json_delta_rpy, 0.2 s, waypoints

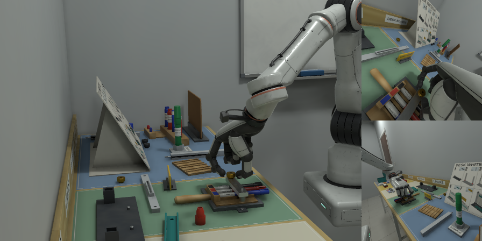R 477 186 40, 1 0 -100, 37 -93 0, 7, tips 9 45 155, 40 85 156, 9 63 98, -14 59 88, -31 58 80. Base. Camera 682 1458 483, -5 -98 -21, -100 6 -3

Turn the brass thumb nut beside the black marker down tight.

{"arm": {"position": {"x": 0.0, "y": 0.0, "z": 0.1}, "rotation": {"roll": -0.2, "pitch": 0.5, "yaw": 0.0}, "grip": 0.00, "thumb": {"thumb_x": 5.3, "thumb_y": 9.7, "thumb_z": -2.1}, "index": {"index_x": -4.5, "index_y": -9.1, "index_z": -2.6}, "middle": {"middle_x": 0.0, "middle_y": 0.0, "middle_z": -1.6}, "ring": {"ring_x": 0.0, "ring_y": 0.0, "ring_z": 0.2}, "little": {"little_x": 0.9, "little_y": 0.0, "little_z": -0.9}}, "base": {"forward": 0.1, "left": -0.5, "turn_left": 0.0}}
